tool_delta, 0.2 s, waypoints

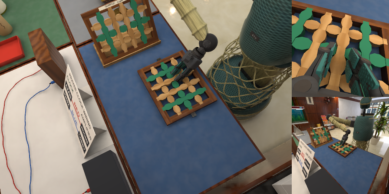R 97 989 557, -62 70 -35, -42 8 90, 33. Camera 1036, -7 91 40, 100 7 0

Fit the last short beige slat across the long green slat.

R499502502499500499491
